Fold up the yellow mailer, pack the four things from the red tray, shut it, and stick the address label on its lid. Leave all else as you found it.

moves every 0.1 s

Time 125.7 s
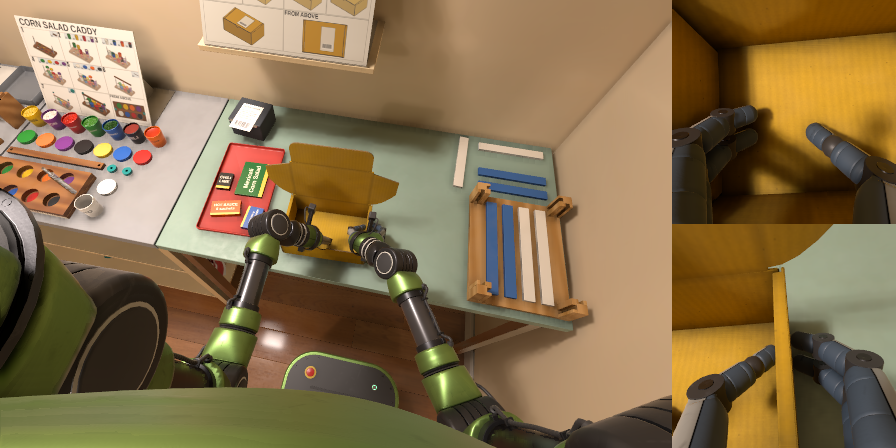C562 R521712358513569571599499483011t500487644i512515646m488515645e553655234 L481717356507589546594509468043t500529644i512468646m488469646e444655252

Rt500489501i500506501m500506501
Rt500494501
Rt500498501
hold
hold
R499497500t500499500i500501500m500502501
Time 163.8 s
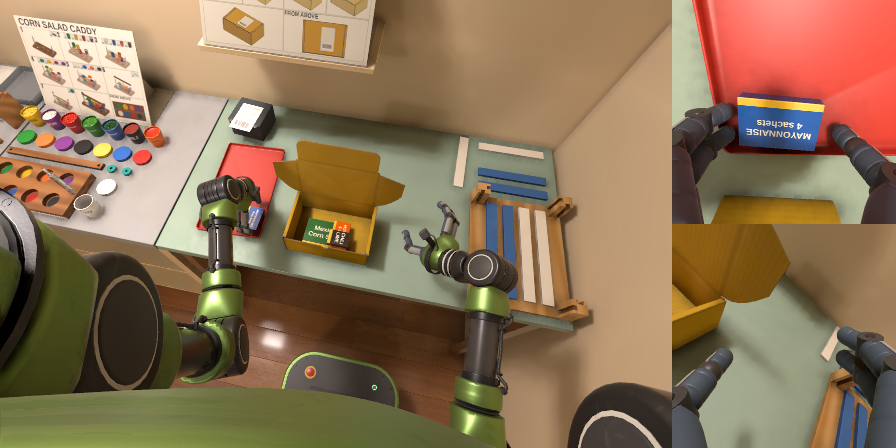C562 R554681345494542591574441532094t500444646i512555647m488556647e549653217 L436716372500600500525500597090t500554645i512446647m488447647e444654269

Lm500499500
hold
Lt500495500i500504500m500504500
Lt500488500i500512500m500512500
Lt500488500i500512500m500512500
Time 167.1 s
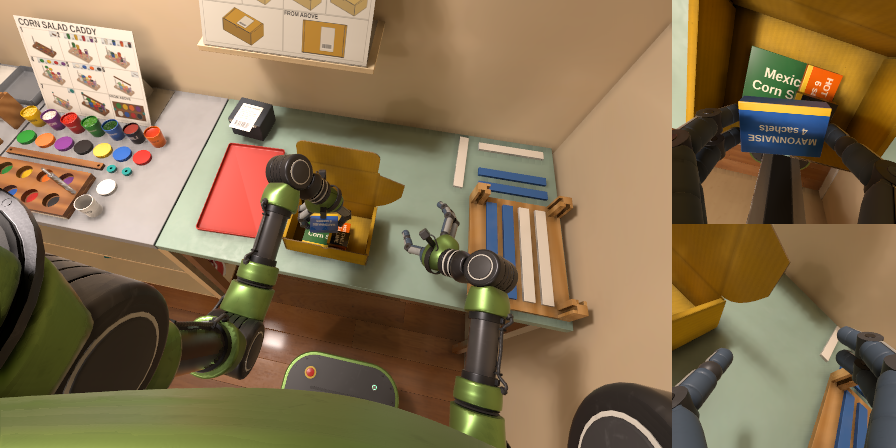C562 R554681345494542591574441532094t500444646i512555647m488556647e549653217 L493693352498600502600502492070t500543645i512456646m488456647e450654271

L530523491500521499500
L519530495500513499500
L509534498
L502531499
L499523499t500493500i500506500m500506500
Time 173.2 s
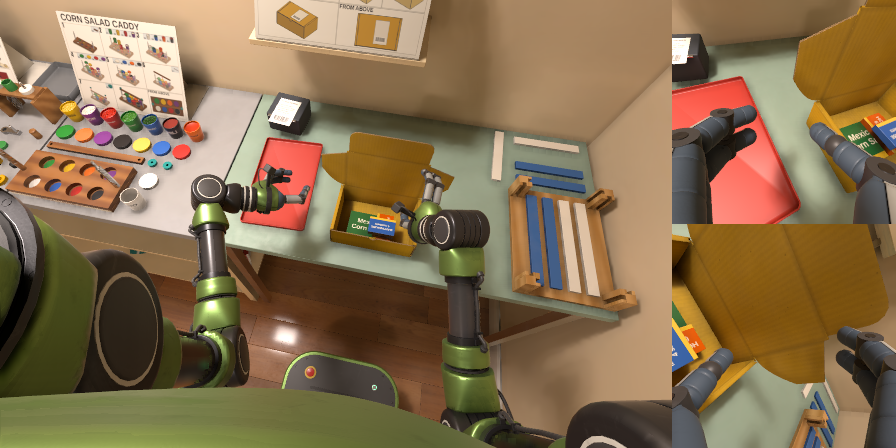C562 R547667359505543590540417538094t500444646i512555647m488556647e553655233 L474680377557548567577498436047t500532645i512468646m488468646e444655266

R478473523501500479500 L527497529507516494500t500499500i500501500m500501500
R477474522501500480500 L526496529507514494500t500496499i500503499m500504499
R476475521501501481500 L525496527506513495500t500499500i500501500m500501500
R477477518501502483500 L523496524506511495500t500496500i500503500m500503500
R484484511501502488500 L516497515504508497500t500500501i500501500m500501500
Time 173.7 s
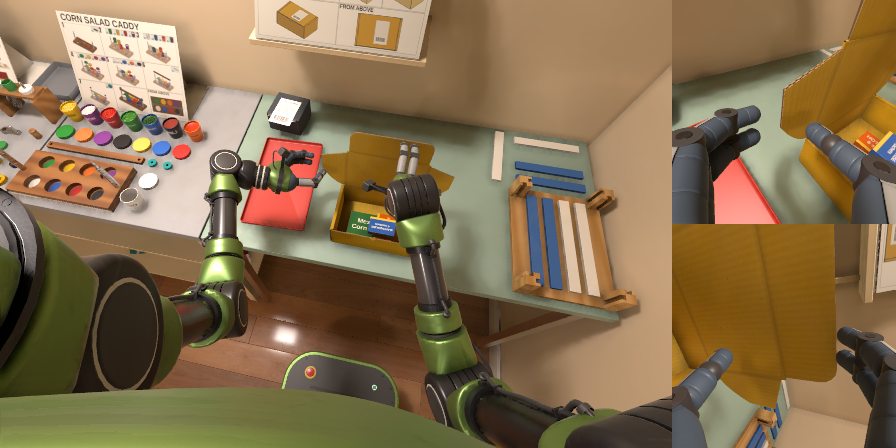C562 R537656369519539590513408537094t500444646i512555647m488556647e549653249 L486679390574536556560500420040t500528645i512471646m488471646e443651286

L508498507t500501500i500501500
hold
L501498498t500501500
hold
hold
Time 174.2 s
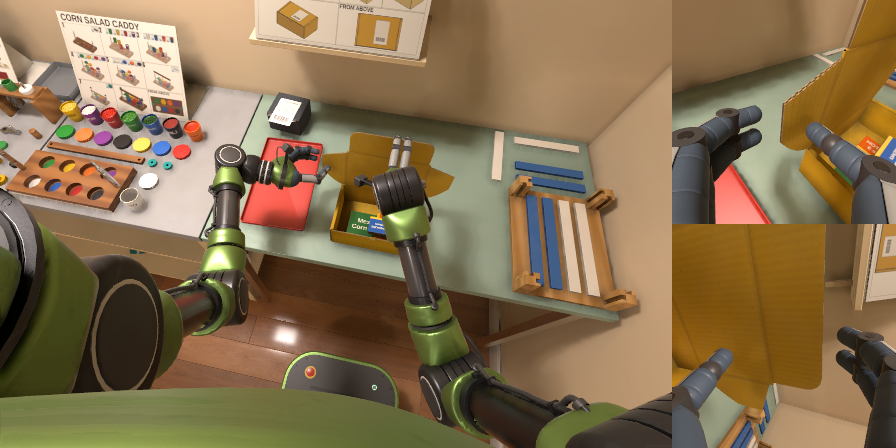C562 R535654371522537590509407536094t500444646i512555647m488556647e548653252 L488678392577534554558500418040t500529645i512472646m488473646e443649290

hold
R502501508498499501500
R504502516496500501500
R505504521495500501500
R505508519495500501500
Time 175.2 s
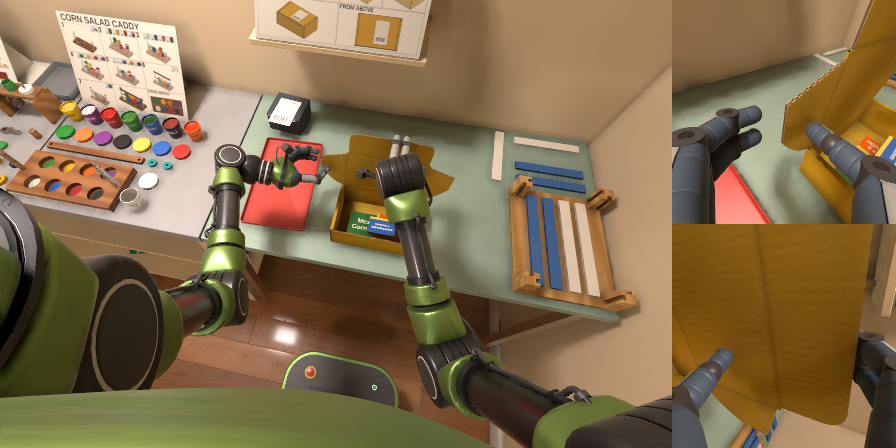C562 R537661378521543588510410542095t500444646i512556647m488556647e547651258 L488678391577534554558500418040t500529645i512472646m488473646e443649290

R500505496515500497500
R500507494520500496500i500499500m500499500
R500507493522500495500i500498500m500498500
R499508492523500495500i500497500m500497500
R499509491523500495500i500496500m500496500
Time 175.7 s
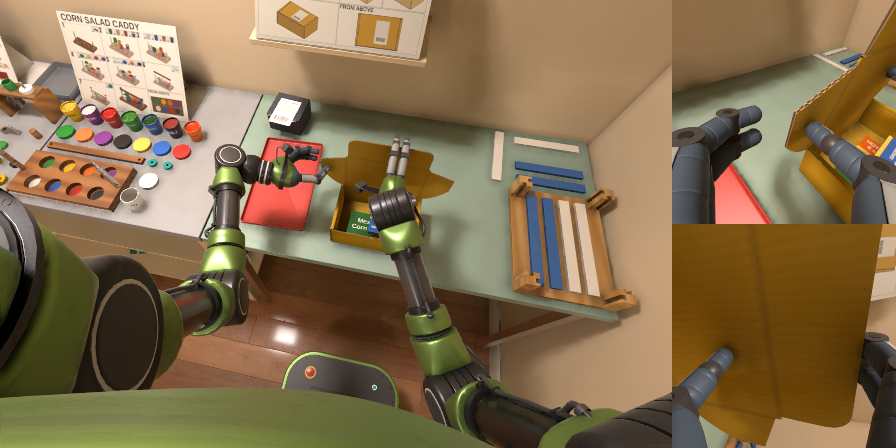C562 R537662377523516596504401516098t500444646i512559646m488559646e550654246 L488678392577534554558500418040t500529645i512472646m488473646e443649290

R499512490523500495500i500494501m500495501
R499517490523500495500t500502500i500495501
R499523489522499495500t500506501i500493502m500492502
R498530488519499496500t500507501i500491502
R498536488
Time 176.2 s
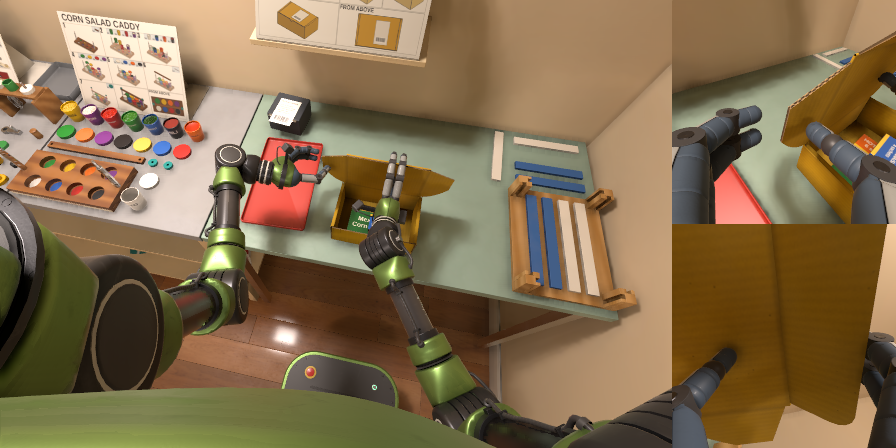C562 R536668374523482596496402483095t500448646i512561646m488561646e553655237 L488678392577534554558500418040t500529645i512472646m488473646e443649291

R498537489503499499500t500498499i500497501m500497501
R498533490493499502500t500503499i500495501m500495501
R499529490485500503500t500510499i500490501m500490501
R500525495482500504500t500520498i500483501m500482501
R500522500484500503500t500523498i500478501m500478501
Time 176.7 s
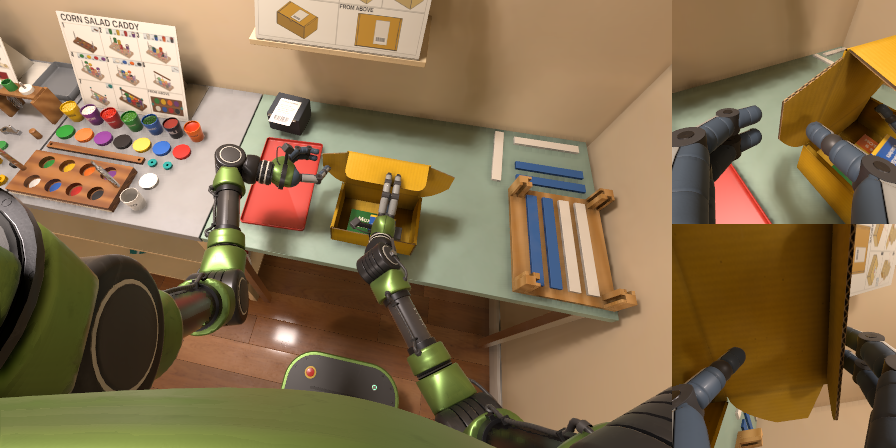C562 R535682369523492597498400492077t500459645i512554647m488553647e553655235 L488678392577534554558500418040t500529645i512472646m488473646e443649290

R501515503489500503500t500491500i500495499m500495499
R501507500i500500499m500500499
R499496489
R496487475i500501500m500501500
R495484464i500499500m500499500
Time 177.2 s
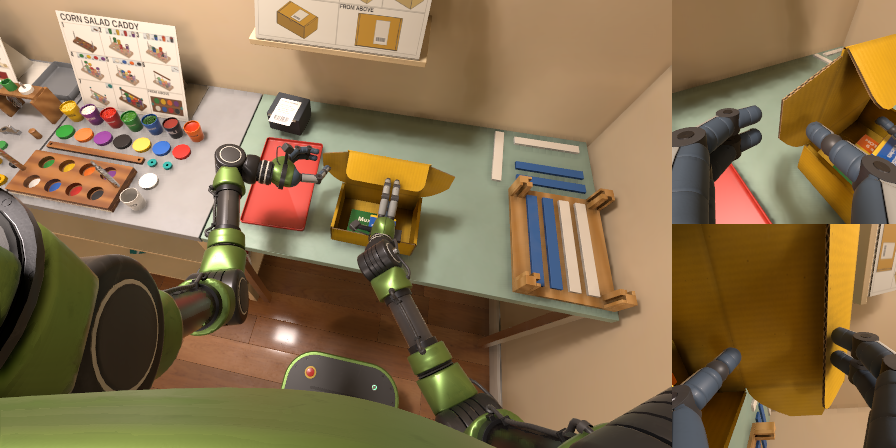C562 R534684366523502597501400502082t500451645i512550646m488550646e554655233 L488679392577534554558500418040t500529645i512472646m488473646e443649290

R497485459t500502500
R502489460t500507500i500495500m500494500
R506494463t500507500i500495500
R511499469t500508500i500494500m500494500
R513502475500500501500t500502500i500497500m500497500
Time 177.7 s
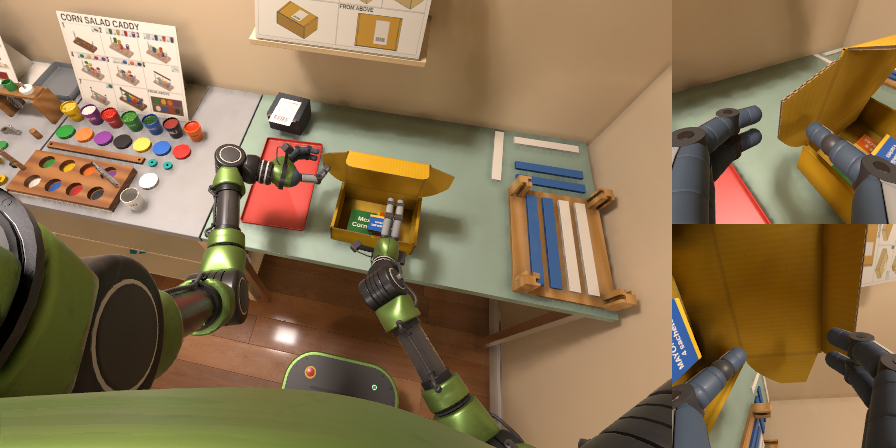C562 R535680350523502597501400502070t500458645i512545646m488545646e561653220 L488678392577534554558500418040t500529645i512472646m488473646e443649290

R518502487496502507500t500504500i500497500m500497500
R522500498491503515500t500509499i500492500m500492500
R525497507488504522500t500501500i500499500m500499500
R526497510488504525500t500507500i500494500m500494500
R528496511488503527500t500497500i500498500m500498500
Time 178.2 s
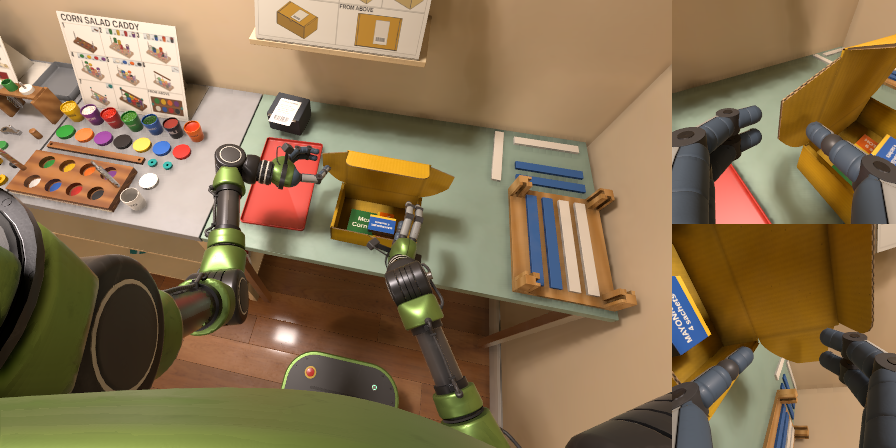C562 R544681349525520595524404514059t500463645i512540647m488540646e559653216 L488678392577534554558500418040t500529645i512472646m488473646e443649290

R529497511489502528500t500500501i500496500m500496500
R531497511490501530500t500498500
R532497511492501530500t500502500i500496500m500496500
R533497512494499531500t500505499
R533498512495498531500t500503500i500497500m500497500
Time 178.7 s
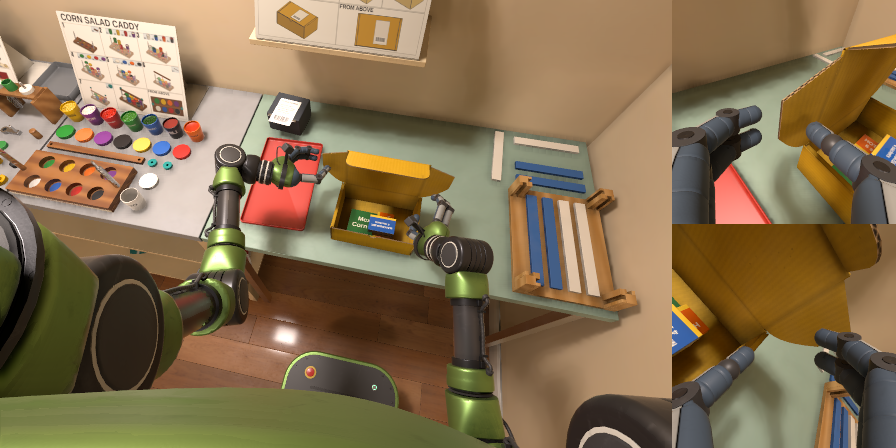C562 R558681354512542590563427526053t500465645i512535647m488535647e552654223 L488678392577534554558500418040t500529645i512472646m488473646e443649290

R532498513496497531500t500504500i500496500m500496500
R532498514497495530500t500510498i500491499m500491499
R530497516498494530500t500502500i500498500m500498500
R527497518499493530500t500508499i500493499m500493499
R523496520499492529500t500498501i500501500m500501500
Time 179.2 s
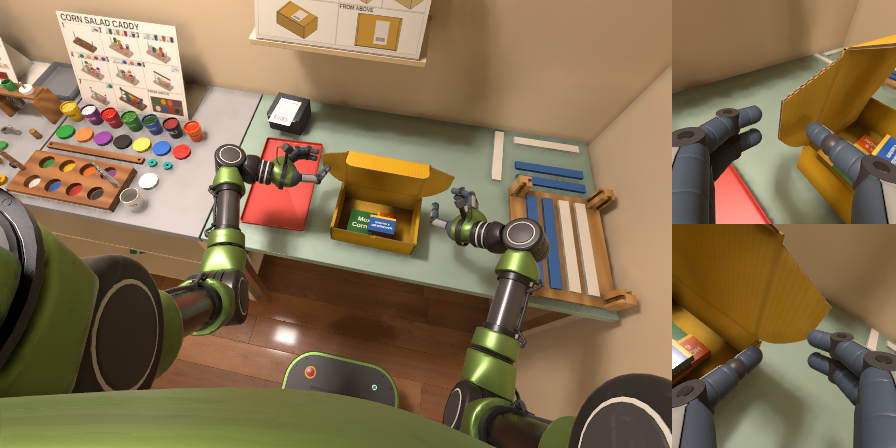C562 R571680361484545588587465534040t500472645i512529646m488529646e557654241 L488678392577534554558500418040t500529645i512472646m488473646e443649290

R519496521499491527500
R514495522499490525500t500497501i500500501m500501501
R509495522499490523500
R505496515499493515500
Rm500499500
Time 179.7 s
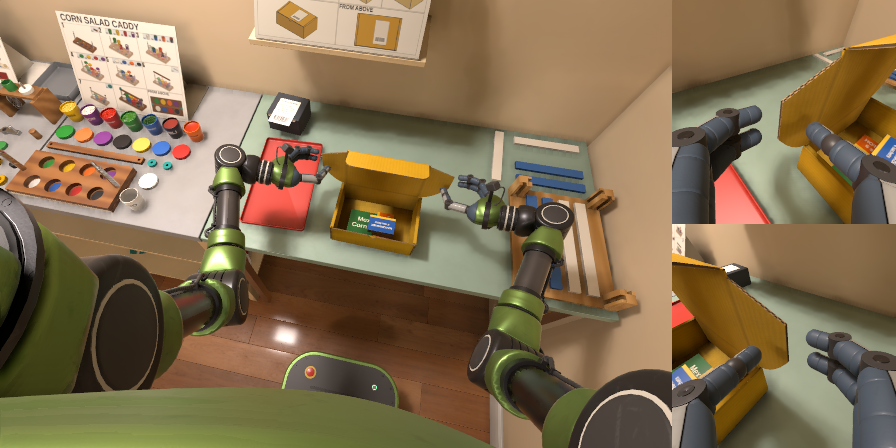C562 R577678370457535583588498547040t500471645i512528647m488528647e570650259 L488678391577534554558500418040t500529645i512472646m488473646e443649290

hold
hold
hold
hold
hold
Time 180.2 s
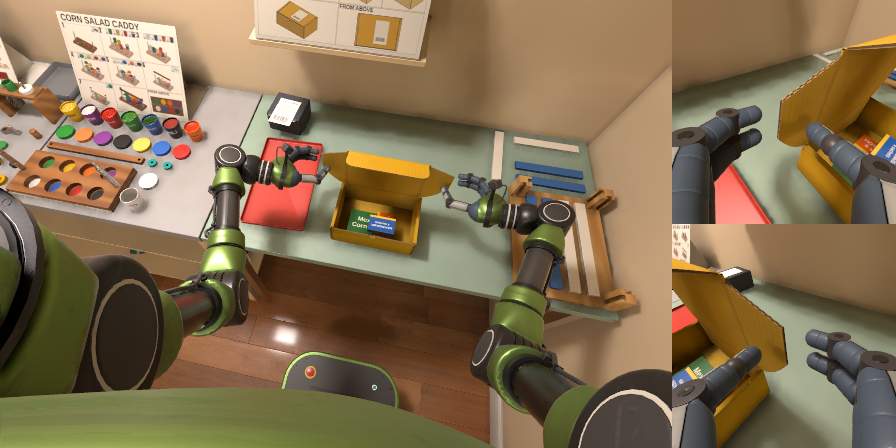C562 R577678371456534583588499547040t500471645i512528647m488528647e571649260 L488678392577534554558500418040t500529645i512472646m488473646e443649290

R499499500
hold
hold
hold
R486500503500503500500t500501500i500499500m500499500 L514499498501498500500
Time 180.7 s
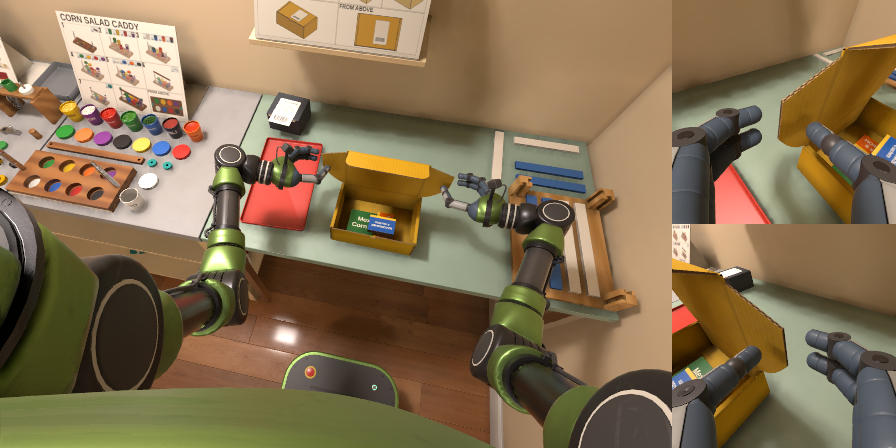C562 R577678371456534583588499547040t500471645i512528647m488528647e570649260 L488678391577534554558500418040t500529645i512472646m488473646e443649290

R474500506501507499500 L526499497501494501500t500497499i500502500m500502500
R472500505501514499500t500504499i500496499m500497499 L527500496501488501500t500498500
R481499500501519500500t500503500i500498500m500497500 L517500494500482500500t500497500i500502500
R489499496500522501500t500504499i500497499m500497499 L508499493500478499500i500502500m500502500
R494498495500523501500t500502500i500499500m500498500 L504498492500477499500t500497500i500502500m500502500
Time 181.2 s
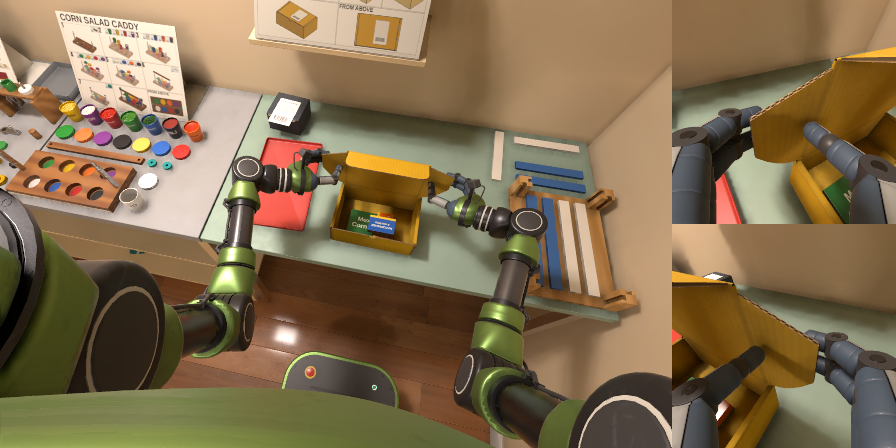C562 R568679373474534590596499528034t500474645i512525646m488526646e561653249 L496679390564534568573501431035t500526645i512474646m488474646e446653278

R495499495500523500500t500502500i500498500 L502499492500477499500t500494498i500505499m500505499
R495499495500523500500t500506499i500495499m500495499 L502499493500477499500t500494498i500505499m500506499
R494500493501523501500t500510497i500492498m500491498 L502500491500477500500t500491497i500507498m500509498
R493500490501522501500t500511496i500492497m500490497 L502500488500479500500t500492498i500506499m500509498
R490500487501520501500t500511497i500492498m500489497 L504500484500480499500t500491498i500507499m500510498
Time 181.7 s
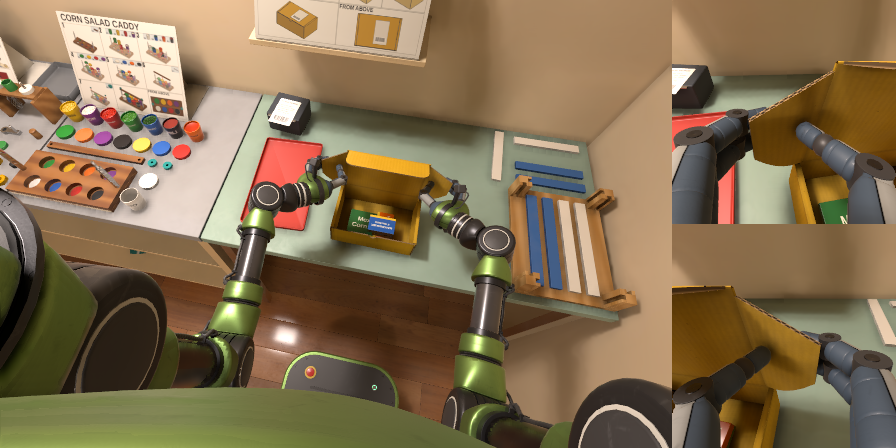C562 R567679371507534594600500493022t500481643i512518645m488523646e554655235 L497679388537535586592501460022t500518643i512481645m488477646e446655261

R487500486500518500500m500490498 L506500482500481499500t500493498m500510497
R481500487500517500500i500496500m500491498 L512500480501483499500t500494499i500505499m500510498
R477499488500514500500t500504499i500496500m500491498 L516499479501486500500t500495499i500504499m500510498
R473500489t500503500i500496500m500491498 L519500479t500496499i500504499
R473502491501502500500t500504499 L520502480501498500500t500496499i500504499m500509498
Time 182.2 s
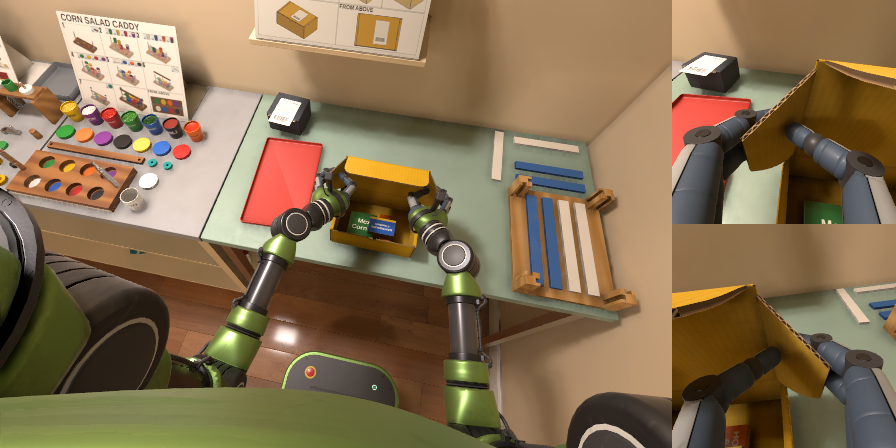C562 R559679366528535589595500470007t500490641i512511644m488516645e552654225 L501679380516534593599500483007t500510641i512488644m488484645e443654251

R473506493502497500500i500497499m500492498 L522506482501503499500i500503500
R474510494502493500500t500503500i500495499m500492499 L521510483502507499500i500504500m500508498
R481518487504488499500t500503500m500494499 L511518480503512499500t500498500i500505499
R490525479506483499500i500493498m500495499 L499525477506517499500t500498500i500507498m500505499
R498530475508480499500t500504499i500490497 L490530476508520497500t500497500i500509497
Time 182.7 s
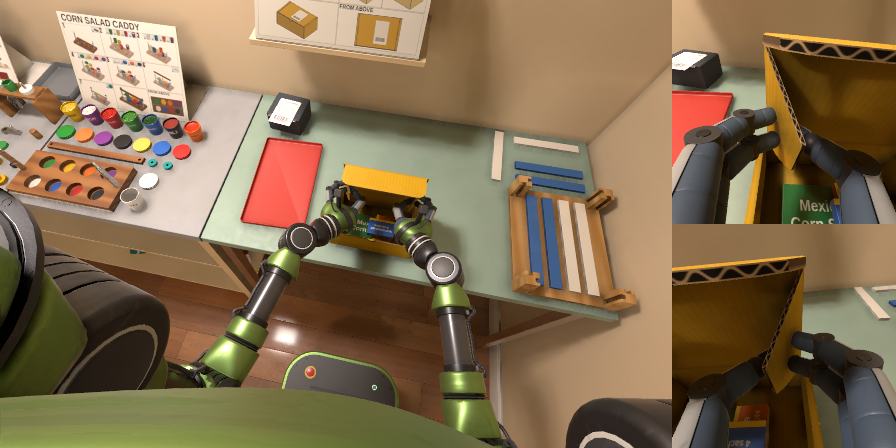C562 R550684361518530594598500481003t500492642i512515646m488509644e553654220 L507684372527530591596500472003t500508641i512485646m488491644e441654247

R503531476510479500500t500505498i500488496 L487530479510521496500t500496499
R509530480510481500500m500498500 L484530485509519496500t500495499i500510497
R512527485508485500500 L483527492507516496500t500495498
R510518491505490500500t500505498i500490497m500497499 L487518497504510497500t500494498
R505509496t500506498i500493498m500496499 L493509499i500507498m500504499
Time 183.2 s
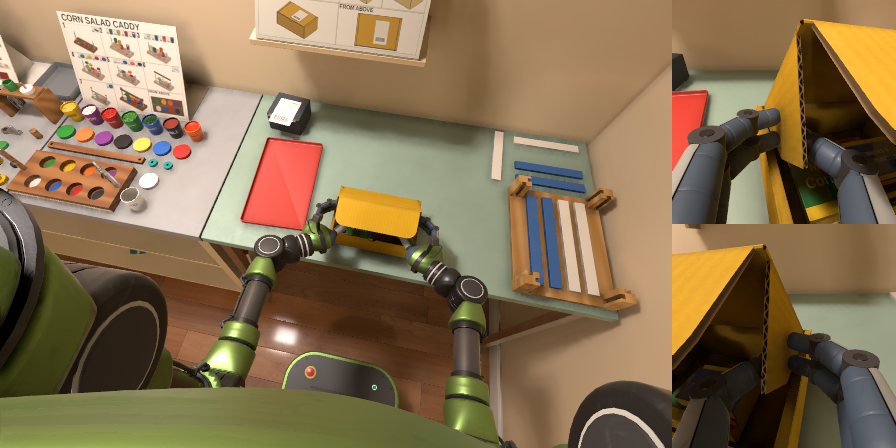C562 R553696353495518598600500506000t500492642i512510645m488510645e550654222 L501696366550518584586500449001t500508642i512489645m488490645e444654248

Lt500494497i500505499m500505499
Ri500495499m500495498 Lt500493497m500506498
Rt500507497 Lm500506498
Rm500494498
hold
Rt500506498i500496499m500496499
Rt500502499i500499499m500499499
Rt500499500i500501500m500501500
Rt500498500i500502500m500502500
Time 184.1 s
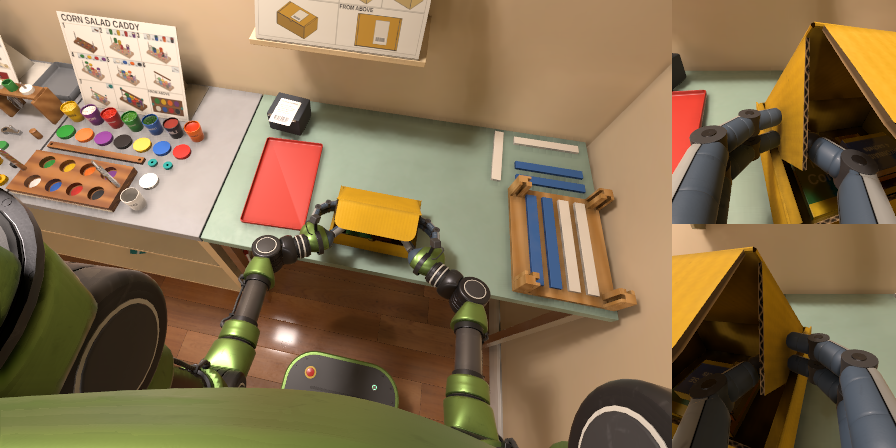C562 R553697353493518598600500507002t500491643i512511645m488510645e550654223 L500697366552517584585500448000t500508642i512490645m488491645e444654249

Rt500498500i500502500m500502500
Rm500502500 Lt500492496i500504499
R500499498t500497500i500503500m500504500
R499498492t500495500i500504500m500504500
R498497484500499500500t500493502i500505501m500505501
R495496475498497500500t500493502i500505501m500505501
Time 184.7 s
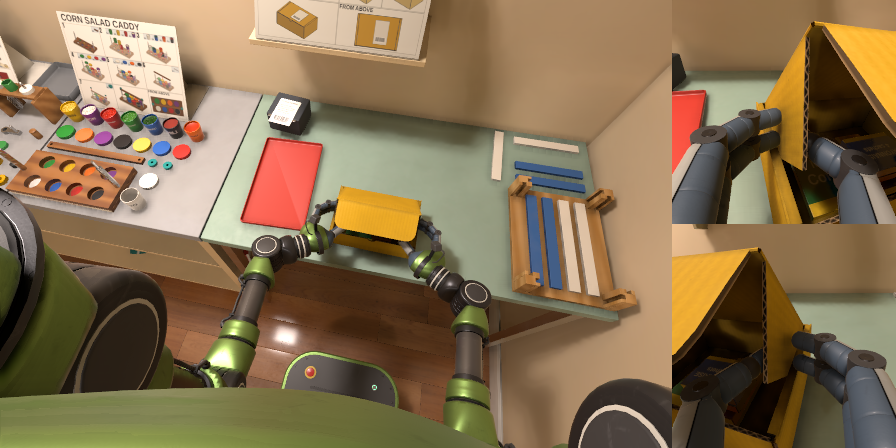C562 R553696349492518598600500508015t500484644i512516646m488516646e549654221 L500697365552517584585500448000t500507642i512490645m488491645e444654249

R493495469497494500500t500493502i500505501m500505501
R492495466495493500500i500504501m500504501
R495495467494493499500
R507493475492497499500
R520491485492500498500t500499500m500501500
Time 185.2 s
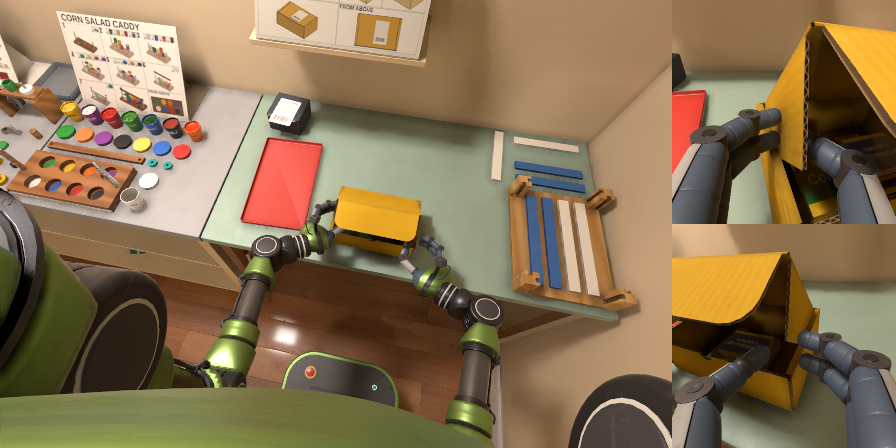C562 R552694336485527595599500516024t500479645i512520647m488520647e544652212 L500697366552517584585500448000t500507642i512490645m488491645e444654249

R526490495496500493500
R525490501501497488500t500497500i500503500m500503500
R523489504504495484500m500503500
R521488505506493483500t500496500i500504500m500504500 Lt500491495i500503499
R519486506507492482500t500497500i500504500m500504500
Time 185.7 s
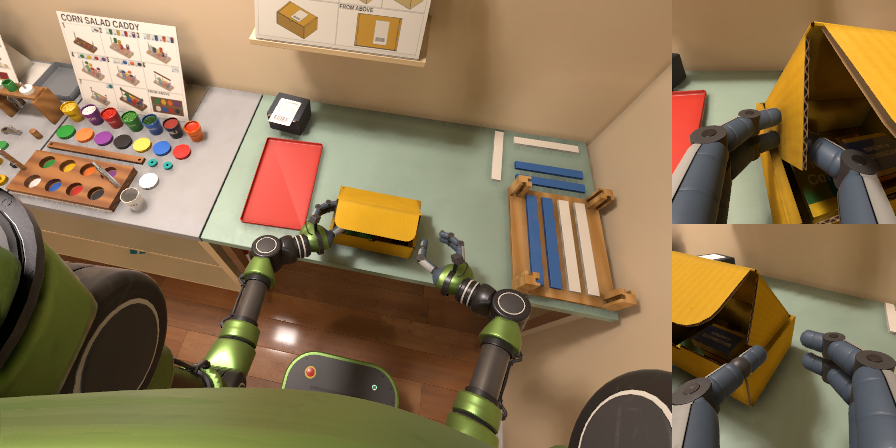C562 R562689337484528595596480522032t500475645i512524647m488524647e542652216 L500697365552517584585500448000t500507642i512490645m488491645e444654249

R517484508507491481500t500496500i500504500m500504500
R515484508507490480500t500497500i500504500m500504500
R513483509508489480500t500496500i500504500m500504500
R510483509509488480500t500497500i500504500
R508483510509487479500t500496500i500504500m500504500
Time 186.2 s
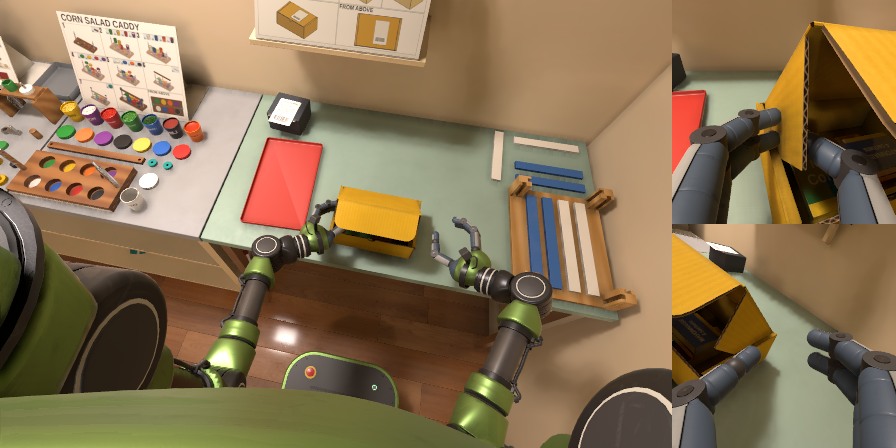C562 R568682341476522595580449532042t500470645i512530647m488529647e545654223 L500697365552517584585500448000t500507642i512490645m488490645e444654249

R506485511510485479500t500496500i500503500m500504500
R504485512510484479500t500496500i500503500m500504500
R502487512511483479500t500496500i500504500m500504500
R500488513511482479500t500496500i500504500m500504500
R498489514511481479500i500504500m500504500
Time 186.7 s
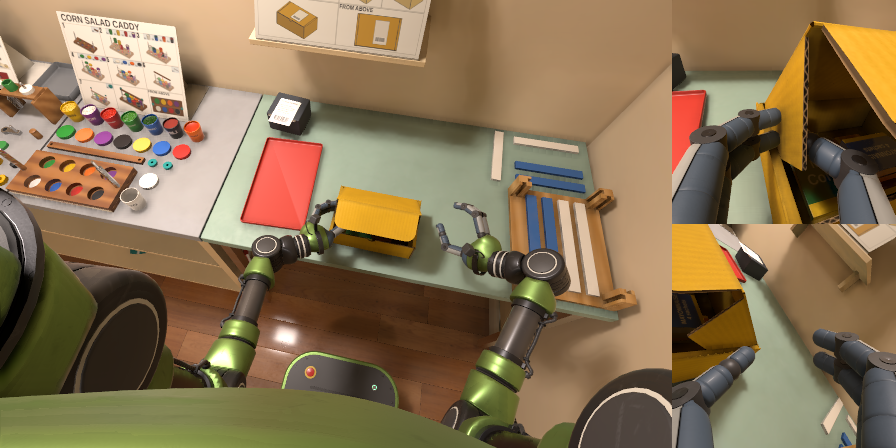C562 R570676346459518589549422538053t500464645i512534647m488535647e551655231 L500697365552517584585500448000t500507642i512490645m488490645e444654249

R496490516511481479500t500496500i500504500m500504500
R495492517511480479500 Lt500491495i500503500
R494494518512479479500t500496500i500504500m500504500
R492496519512478479500
R492497521512478479500t500497500i500503500m500503500
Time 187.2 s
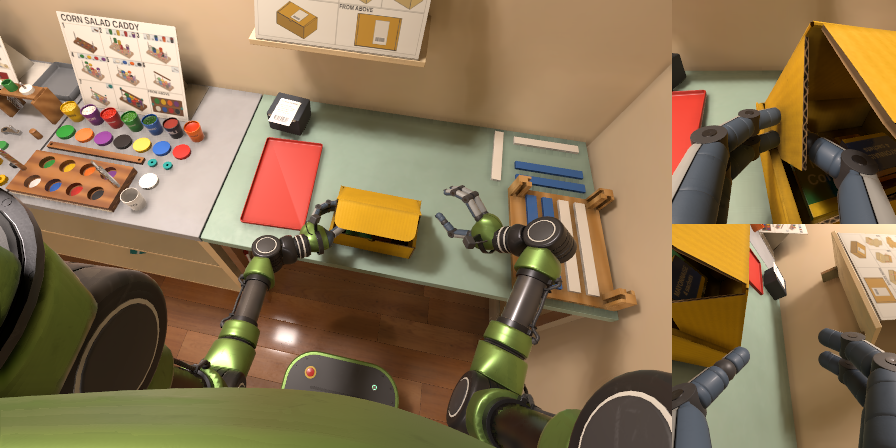C562 R567673354438520576508406532063t500459645i512539647m488540647e558654243 L500697365552517584585500448000t500507642i512489646m488490645e444654249

R490498522512477480500
R490500524511477480500t500497500i500503500m500503500
R488502525511477480500t500498500m500502500
R488504526511478480500t500497500i500503500m500503500
R486505526511478481500
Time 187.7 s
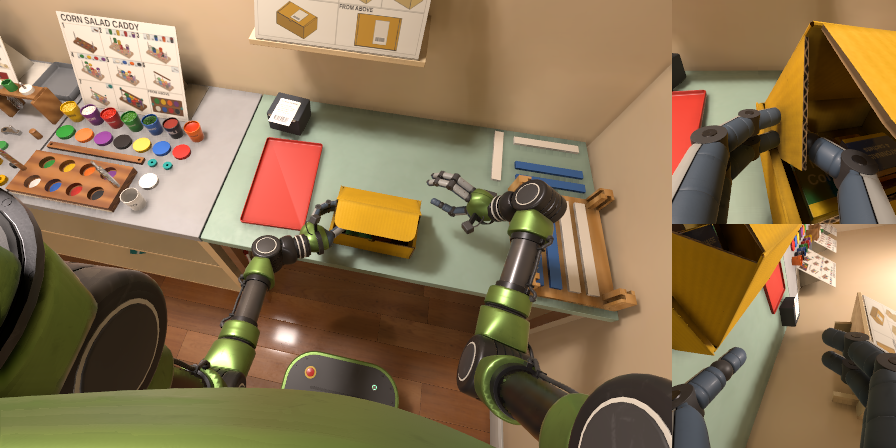C562 R562675365422531555470405512069t500456645i512542647m488543647e564651257 L500697365552517584585500448000t500507642i512489646m488490645e444654249

R486507526510478482500t500497500i500503500m500503500
R485509525509479482500t500498500
R484511524508480482500t500498500i500503500m500503500
R483514522508481483500
R484515519507482485500
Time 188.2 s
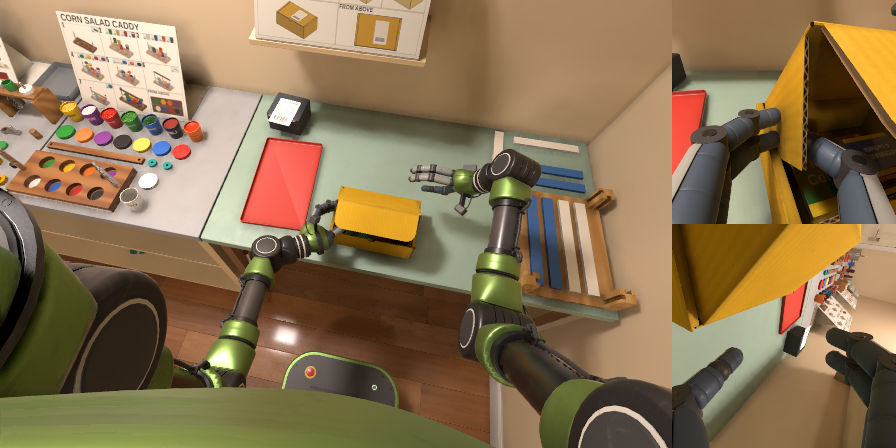C562 R555680376418547533446417486075t500453645i512546647m488546647e565646271 L500697365552517584585500448000t500507642i512489646m488490645e444654248

R489511512504488490500t500499500
hold
hold
hold
hold
R499499499
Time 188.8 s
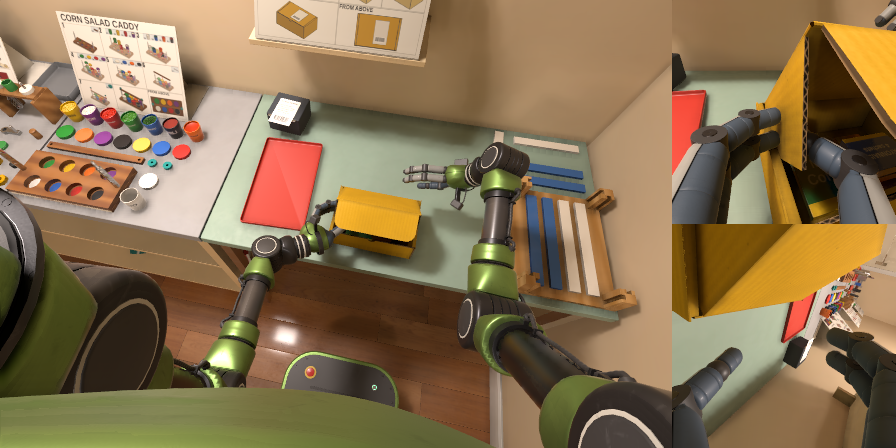C562 R553682378419552528442421480076t500453645i512546647m488546647e565644275 L500697365552517584585500448000t500507642i512489646m488490645e444654248

hold
hold
R499499499
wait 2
R493507502502494496500t500498500i500502500m500502500
R486515504502489492500
R481522503502486490500t500499500m500501500
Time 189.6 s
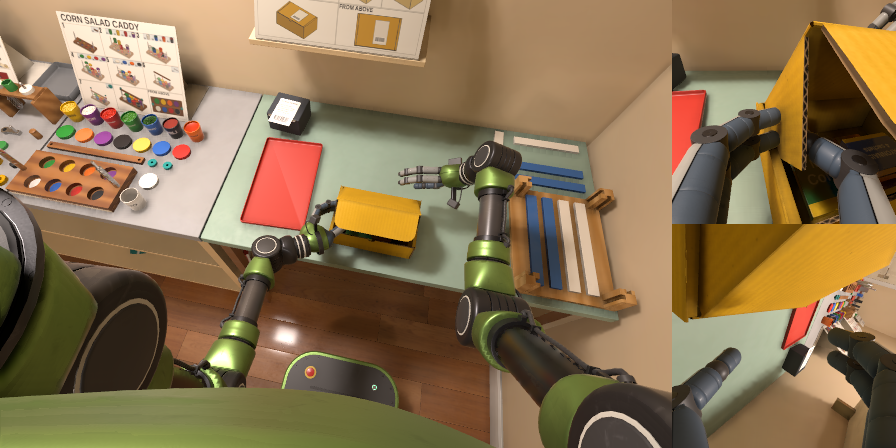C562 R550686379420556523440424474079t500451645i512547647m488547647e564644277 L500697365552517584585500448000t500507642i512489646m488490645e444654248

R480525499501486490500 Lt500493497i500502500m500504499
R479527493499487491500 Lt500498499i500501500m500501500
R480526488498488493500 L499499498t500501500i500499500m500499500
R486518490498492496500 L497498492t500502500i500498500m500498500
R493509494 L495497485500501500500t500499500i500499500m500500499
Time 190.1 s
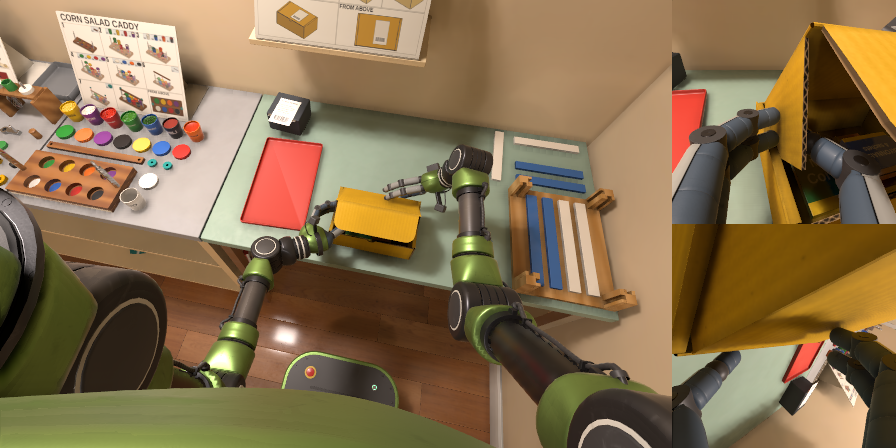C562 R542696376423564508438430464080t500451645i512550647m488547647e561642280 L500697363552518584585500448004t500509642i512488646m488489645e444654247

Ri500499500 L493495476499503501500t500501500i500499500m500499500
Ri500497500 L493495469497506502500t500503500i500497500m500497500
Ri500496500 L492495465496508503500t500511502i500492500m500492501
Ri500495500 L490494468495507504500t500511502m500492501
L483492481494503505500m500494501
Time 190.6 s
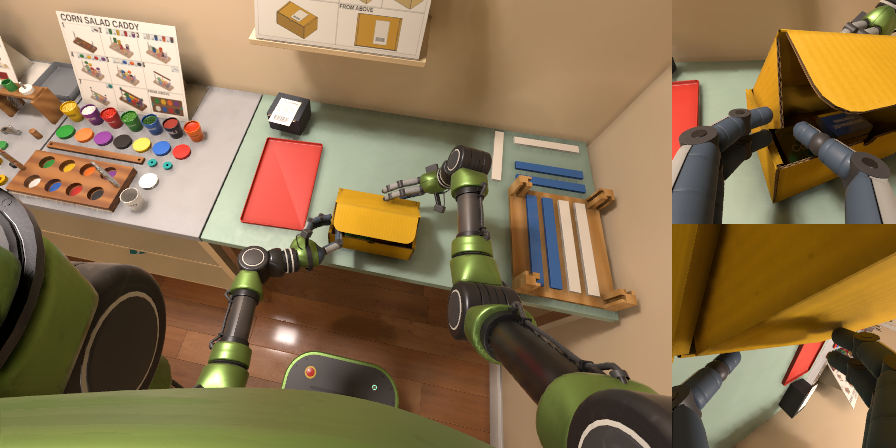C562 R542697376423564507438430464080t500451645i512550646m488547647e561642280 L496695351558524578580500440021t500519644i512481646m488482646e444652237

Ri500495500 L476491496493499505500t500504501
Ri500494501 L474491505492497506500t500502501m500498500
L476492508491496507500t500506501i500495500m500495500
Ri500493501 L480490508491496508500m500495500
L483487507491495508500
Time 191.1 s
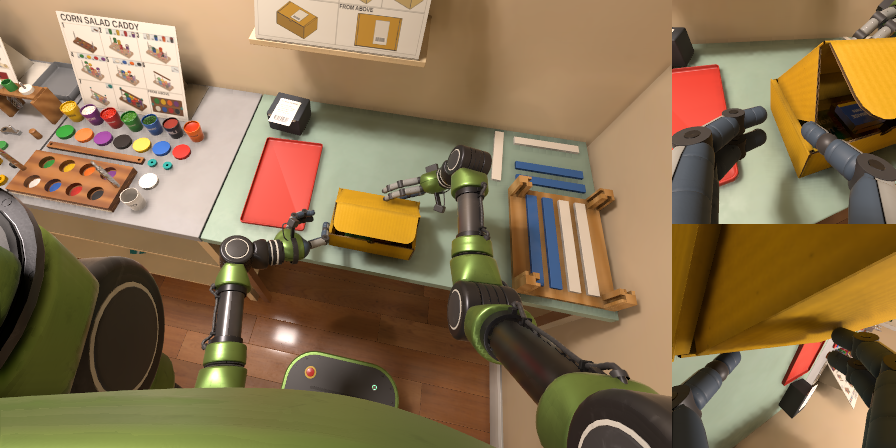C562 R542697376423564507438430464080t500451645i512550647m488547647e561642280 L485691353551540576583501444032t500525645i512476646m488476646e447652235

Ri500492500 L487484505492495507500t500505500i500495500m500494500
L491482503492494507500
Ri500492500 L495480501492493507500t500507500i500493500m500493500
Ri500492500 L498479500492492507500t500504500i500496500m500496500
Ri500492500 L501479497493491507500t500507500i500493500m500493500
